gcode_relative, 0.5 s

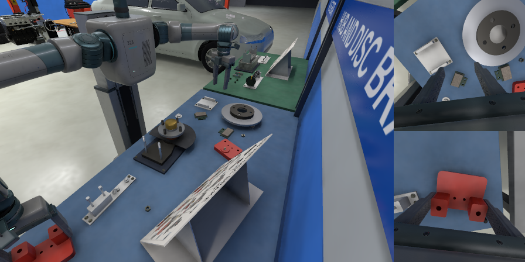R 381 -747 34, -1 0 -100, -36 -93 0, 112. L 500 199 181, 0 0 -100, 92 -38 0, 71. Base. Camera 838 -722 607, -36 70 -62, 88 48 2

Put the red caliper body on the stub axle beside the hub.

T1 G91 G1 X1.4 Y10.9 Z64.5 A0.2 B-0.3 C9.5 S101.7
T2 G91 G1 X0.3 Y-0.4 Z-0.1
